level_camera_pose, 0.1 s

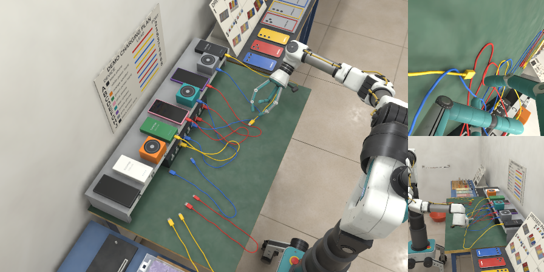R 214 1340 1009, -55 54 -63, -36 -84 -41, 50, tips 0 53 154, 17 10 199, -18 10 200. Base. Camera 1385, -1 83 55, 100 1 0
R553835502445554437464416459050t500500500i500500500m500500500 B500500500

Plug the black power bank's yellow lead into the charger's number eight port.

R552836501447554434466416458049m501500500
